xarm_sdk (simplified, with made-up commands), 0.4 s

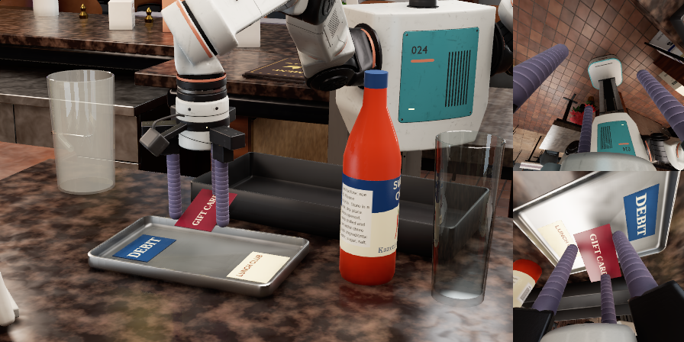R 610 -704 70, -3 3 -100, -28 -96 -2, 63. L 593 -22 230, 0 0 -100, 0 -100 0, 116. Camera 1628 -1070 454, -88 38 -29, 39 92 1
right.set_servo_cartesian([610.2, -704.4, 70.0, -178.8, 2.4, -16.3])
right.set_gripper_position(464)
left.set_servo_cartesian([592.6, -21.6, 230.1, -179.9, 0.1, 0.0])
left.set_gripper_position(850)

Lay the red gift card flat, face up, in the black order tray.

right.set_servo_cartesian([601.7, -692.1, 83.8, -178.7, 2.7, -16.3])
right.set_gripper_position(407)
left.set_servo_cartesian([593.1, -21.6, 229.6, -179.8, 0.1, 0.0])
